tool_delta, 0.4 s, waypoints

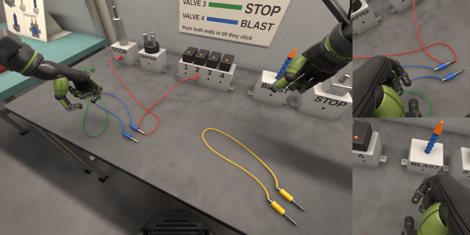R 247 242 304, -47 88 -2, 62 35 70, 13, tips 17 27 106, 17 67 108, 6 43 74, -10 40 66, -21 39 59. L -251 293 294, 18 92 -34, -57 -18 -80, 12, tips 17 -27 106, 18 -66 108, 6 -43 74, -10 -40 66, -22 -39 60. Base. Head 0 49. Camera 391, 0 76 66, 100 0 0

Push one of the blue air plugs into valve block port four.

R501499500500500500501t500500500i500501500m500500500r500500500l500500500 L499500500500500500501t500500500i500500500m500500500r499500500l500500500 B497431534 E500500
